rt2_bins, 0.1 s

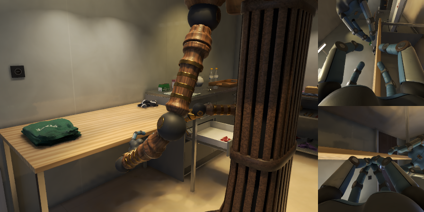R 494 53 841, 72 41 -56, -1 81 58, 0, tips 0 -8 176, 13 0 181, 0 10 179, -13 0 181. L 486 171 823, 35 -93 11, -66 -33 -67, 70, tips 0 45 179, 44 0 179, 0 -45 179, -45 0 179. Base. Camera -447 1040 1319, 68 -70 -22, -72 -70 0

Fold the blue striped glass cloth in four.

0 128 128 128 128 128 128 255 128 126 128 129 128 128 128 128 128 127 128 128 128 128 128 128 128 128 163 128 128 128 128 128 128 128 128 128 128 128 128 128 128 128
